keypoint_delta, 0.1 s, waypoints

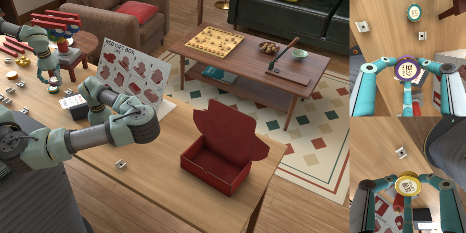R -269 918 915, 6 100 7, -98 5 21, 52, tips 0 -34 146, 30 17 146, -29 17 146. L -560 894 1255, 2 99 15, 21 -15 97, 52, tips 0 33 146, 30 -17 146, -30 -17 146. Base. Camera 1806, 0 67 74, 100 0 0

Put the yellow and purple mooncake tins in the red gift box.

R500500499486500505514499499t500512496i484491494m517492494 L500500501497503485504498513t500487496i484511494m517508494 B506443496
